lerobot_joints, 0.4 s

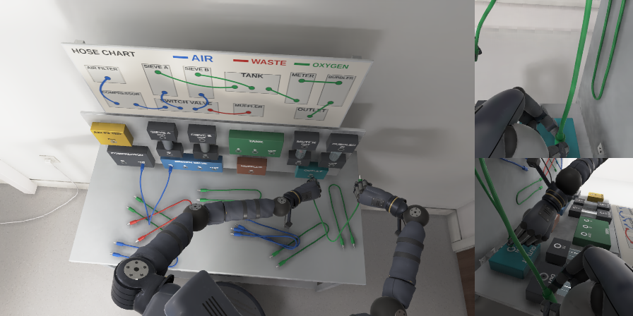R joints 66 41 -56 51 128 -71 -148, 707 -258 253, 73 42 -53, -49 87 0, 2, tips 15 35 124, 16 58 126, 7 45 63, -10 43 55, -22 42 50. L joints 52 1 -75 59 -14 -30 19, 698 -103 101, 78 14 -61, -36 90 -24, 2, tips 18 -34 124, 17 -56 125, 7 -45 63, -10 -43 56, -22 -41 51. Torso joints 815. Base. Camera 115 -63 1442, 37 19 -91, 45 -90 -1
{"right_j1.pos": 65.9, "right_j2.pos": 41.0, "right_j3.pos": -55.8, "right_j4.pos": 50.6, "right_j5.pos": 127.6, "right_j6.pos": -70.6, "right_j7.pos": -147.7, "right_grip.pos": 2, "right_thumb_x.pos": 15.3, "right_thumb_y.pos": 34.8, "right_thumb_z.pos": 124.2, "right_index_x.pos": 15.7, "right_index_y.pos": 58.1, "right_index_z.pos": 125.6, "right_middle_x.pos": 6.5, "right_middle_y.pos": 44.9, "right_middle_z.pos": 62.6, "right_ring_x.pos": -10.1, "right_ring_y.pos": 43.3, "right_ring_z.pos": 55.5, "right_little_x.pos": -21.8, "right_little_y.pos": 41.9, "right_little_z.pos": 50.3, "left_j1.pos": 52.0, "left_j2.pos": 1.2, "left_j3.pos": -75.1, "left_j4.pos": 59.2, "left_j5.pos": -14.1, "left_j6.pos": -30.1, "left_j7.pos": 19.0, "left_grip.pos": 2, "left_thumb_x.pos": 17.5, "left_thumb_y.pos": -33.5, "left_thumb_z.pos": 123.7, "left_index_x.pos": 16.9, "left_index_y.pos": -55.7, "left_index_z.pos": 125.4, "left_middle_x.pos": 6.6, "left_middle_y.pos": -44.6, "left_middle_z.pos": 63.0, "left_ring_x.pos": -10.5, "left_ring_y.pos": -42.8, "left_ring_z.pos": 55.7, "left_little_x.pos": -21.7, "left_little_y.pos": -41.4, "left_little_z.pos": 51.2, "t1.pos": 814.9, "forward.pos": 0.0, "left.pos": 0.0, "turn_left.pos": 0.0}

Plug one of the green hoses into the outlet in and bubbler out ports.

{"right_j1.pos": 65.9, "right_j2.pos": 40.9, "right_j3.pos": -55.8, "right_j4.pos": 50.5, "right_j5.pos": 127.6, "right_j6.pos": -70.6, "right_j7.pos": -147.7, "right_grip.pos": 0, "right_thumb_x.pos": 17.6, "right_thumb_y.pos": 49.8, "right_thumb_z.pos": 119.1, "right_index_x.pos": 18.0, "right_index_y.pos": 43.8, "right_index_z.pos": 120.5, "right_middle_x.pos": 6.5, "right_middle_y.pos": 44.9, "right_middle_z.pos": 62.6, "right_ring_x.pos": -10.7, "right_ring_y.pos": 43.0, "right_ring_z.pos": 55.7, "right_little_x.pos": -22.0, "right_little_y.pos": 41.9, "right_little_z.pos": 50.1, "left_j1.pos": 52.2, "left_j2.pos": 1.1, "left_j3.pos": -75.0, "left_j4.pos": 58.4, "left_j5.pos": -13.9, "left_j6.pos": -29.5, "left_j7.pos": 18.9, "left_grip.pos": 0, "left_thumb_x.pos": 20.1, "left_thumb_y.pos": -61.5, "left_thumb_z.pos": 111.7, "left_index_x.pos": 21.5, "left_index_y.pos": -26.4, "left_index_z.pos": 110.1, "left_middle_x.pos": 6.6, "left_middle_y.pos": -44.7, "left_middle_z.pos": 62.9, "left_ring_x.pos": -10.7, "left_ring_y.pos": -43.1, "left_ring_z.pos": 55.2, "left_little_x.pos": -21.3, "left_little_y.pos": -41.4, "left_little_z.pos": 51.3, "t1.pos": 814.9, "forward.pos": 0.0, "left.pos": 0.0, "turn_left.pos": 0.0}
